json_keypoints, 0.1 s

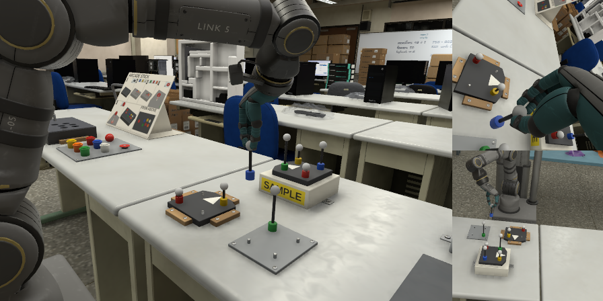R 448 -69 186, 0 -1 -100, 46 89 -1, 13, tips 12 25 104, 18 52 106, 3 51 105. Base. Camera 34 -434 326, 67 69 -28, 72 -69 2
{"arm": {"points": [447.8, -68.3, 306.5, 440.4, -84.3, 186.6, 455.6, -54.7, 186.3], "thumb": [12.4, 25.3, 104.4], "index": [17.8, 51.7, 105.9], "middle": [3.1, 50.7, 105.3]}, "base": [0.0, 0.0, 0.000]}

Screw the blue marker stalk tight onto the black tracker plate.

{"arm": {"points": [424.3, -9.7, 292.1, 425.0, -20.1, 172.1, 423.5, -0.1, 172.0], "thumb": [12.7, 31.2, 102.8], "index": [17.5, 47.6, 104.8], "middle": [3.3, 50.1, 104.5]}, "base": [0.0, 0.1, 0.000]}
